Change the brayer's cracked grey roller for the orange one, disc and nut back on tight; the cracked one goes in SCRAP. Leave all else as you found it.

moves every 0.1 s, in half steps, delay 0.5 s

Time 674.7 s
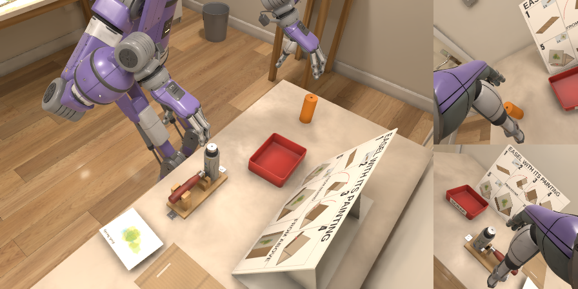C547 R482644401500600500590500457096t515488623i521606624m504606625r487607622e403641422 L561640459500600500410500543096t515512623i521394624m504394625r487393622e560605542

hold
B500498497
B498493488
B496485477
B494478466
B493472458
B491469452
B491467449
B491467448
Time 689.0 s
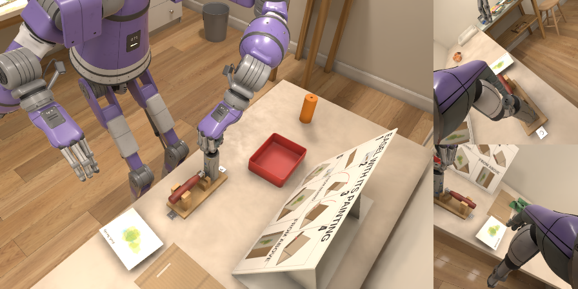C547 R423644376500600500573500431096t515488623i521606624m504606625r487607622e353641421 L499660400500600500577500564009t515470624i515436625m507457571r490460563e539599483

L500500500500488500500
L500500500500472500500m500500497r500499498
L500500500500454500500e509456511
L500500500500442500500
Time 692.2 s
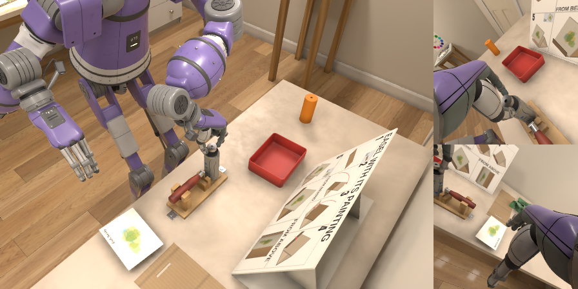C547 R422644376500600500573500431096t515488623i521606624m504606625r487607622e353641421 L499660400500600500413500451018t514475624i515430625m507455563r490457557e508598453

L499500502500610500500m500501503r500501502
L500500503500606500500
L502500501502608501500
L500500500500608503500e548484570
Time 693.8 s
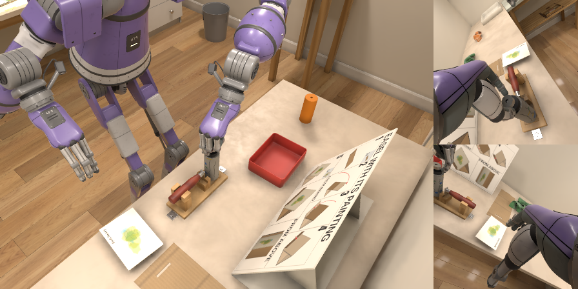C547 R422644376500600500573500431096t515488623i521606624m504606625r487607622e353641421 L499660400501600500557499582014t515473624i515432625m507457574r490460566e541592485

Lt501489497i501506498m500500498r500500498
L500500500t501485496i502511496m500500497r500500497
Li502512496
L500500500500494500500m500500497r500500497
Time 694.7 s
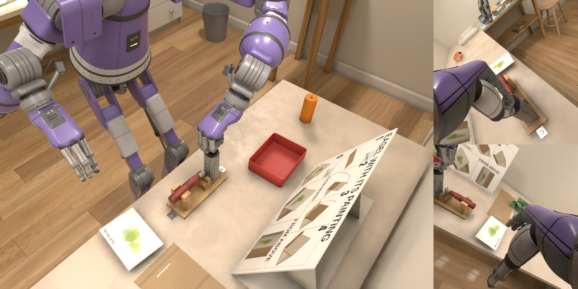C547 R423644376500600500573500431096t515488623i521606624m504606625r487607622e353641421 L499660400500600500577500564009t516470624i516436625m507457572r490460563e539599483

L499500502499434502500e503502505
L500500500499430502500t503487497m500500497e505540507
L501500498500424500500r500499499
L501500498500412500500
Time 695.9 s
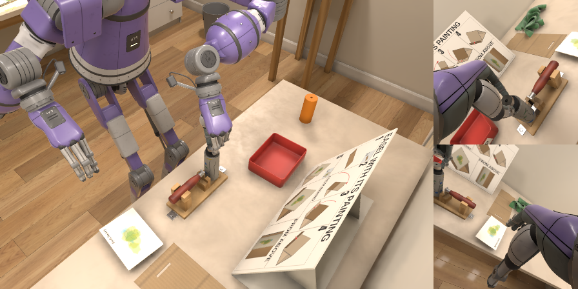C547 R423644376500600500573500431096t515488623i521606624m504606625r487607622e353641421 L499660400500600500443500582009t515470624i515436625m507456563r490458556e534599475

L497500500503398500500e431506454
L499502502502396501500e432478453
L500500500500406500500t501492498i501508498e440468462
L500498500498430499500t500498500i500502500e454478471
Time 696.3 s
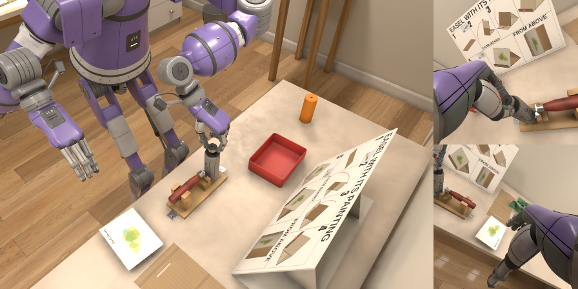C547 R422644376500600500573500431096t515488623i521606624m504606625r487607622e353641421 L499660400500600499402500520009t515470624i515436625m507456563r490458556e520602461

L500498500498456499500t500501500i500499500
L500500500500486500500t501501500i500499500
L500502500502512501500t501502500i500498500
L500502500500536500500t501502500i500497500
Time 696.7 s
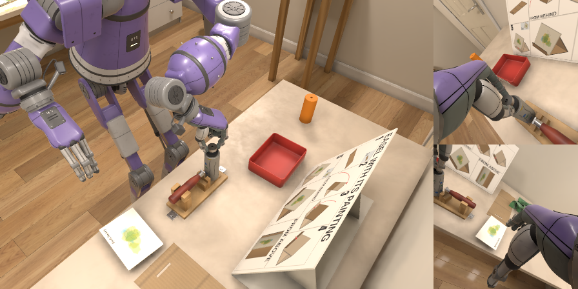C547 R422644376500600500573500431096t515488623i521606624m504606625r487607622e353641421 L499660400499600500410500455009t515470624i515436625m507456563r490458556e509602454

L503500500500556500500t500507500i500493500m500501503r500501502
L502500501500580500500m500500506r500501505e550500524
L500500500500600500500i500496500r500501506e564508539
L500500500500608500500m499500506r500501506e572514548
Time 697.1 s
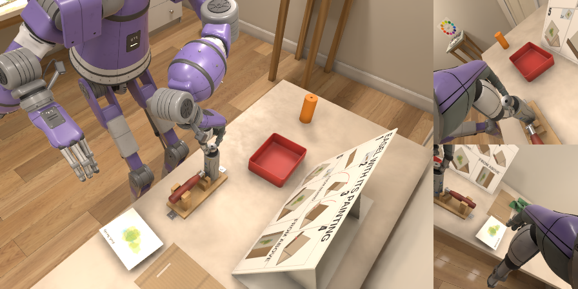C547 R422644376500600500573500431096t515488623i521606624m504606625r487607622e353641421 L499660400500600500430500428012t514472625i515434625m507456563r490458556e503599451

L500498500500606500500m499500505r500501505
L499502502500606500500r500501504
L500498500500608500500m500500502
L500500500502608501500
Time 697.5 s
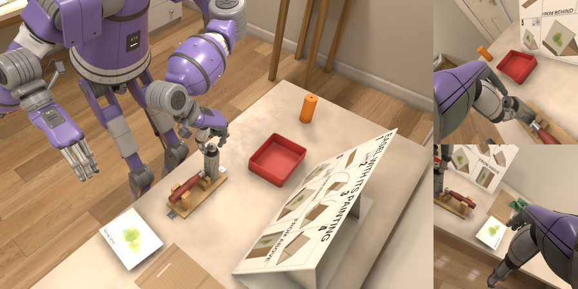C547 R422644376500600500573500431096t515488623i521606624m504606625r487607622e353641421 L499660400500600500409500459020t515477625i515428625m507456566r490459558e510598454

L500500500502608501500m500500501
L499500502500608503500
L500502503500602503500e542484565
L502502501500598503500
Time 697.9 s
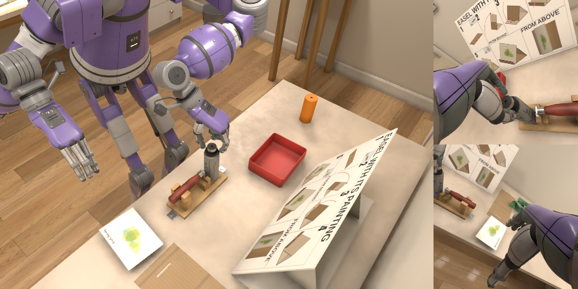C547 R422644376500600500573500431096t515488623i521606624m504606625r487607622e353641421 L499660400501600500411501545022t515479625i515427625m506456573r490460565e528597468

L501500498500590503500t501498500i500501500
L501500498500580503500t501494500i500505500e505470510
L503498497499570502500t500494500
L504498495499566502500t500495500i500505500
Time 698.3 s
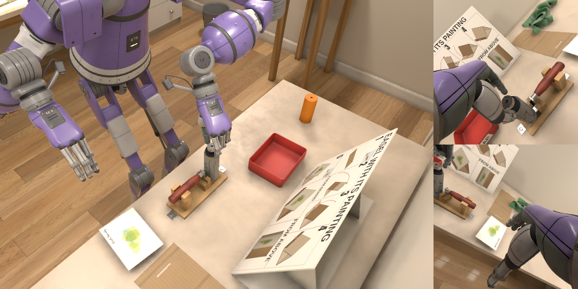C547 R422644376500600500573500431096t515488623i521606624m504606625r487607622e353641421 L499660400501600501469499595022t515479625i515427625m506457574r490460566e539594482

L503500497500564500500t500495500i500505500
L501500498500562500500t500495500i500505500
L497500500500550500500t500495500i500505500
L497500500499532502500t500498499i500503499
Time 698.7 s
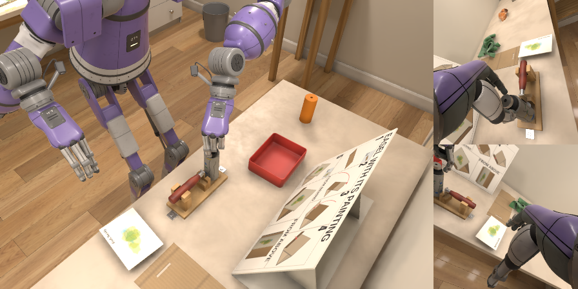C547 R423644376500600500573500431096t515488623i521606624m504606625r487607622e353641421 L499660400500600501525499597020t515477625i515428625m506456574r490460566e541590485

L500500500500516500500t500493498i501507498m500500499r500500499
L500500500500506500500t501488496i502511497m500500497r500500497
L500500500500502500500t501487496i502512496
L500500500t500487496i501513496m500500497r500500497
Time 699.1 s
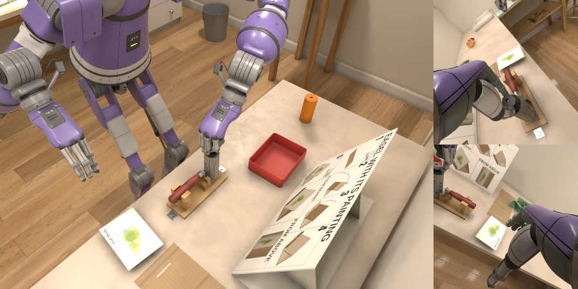C547 R423644376500600500573500431096t515488623i521606624m504606625r487607622e353641421 L499660400500600500570500572011t515471625i515434626m506456574r490460566e539597484

Li501513496m500500497r500500497
Lm500500497
L500500500500488500500m500500497r500500497
L500500500500474500500
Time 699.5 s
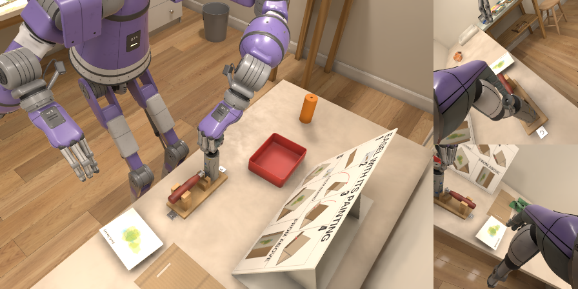C547 R423644376500600500573500431096t515488623i521606624m504606625r487607622e353641421 L499660400500600500577500564009t516470624i516435625m506456572r490460564e539599483

L500500500501456498500i502512497m500500497r500499497e509458511
L500500500501442498500
L500500500500436500500
L499500502500434500500t503487497m500499497r500499498e500478503
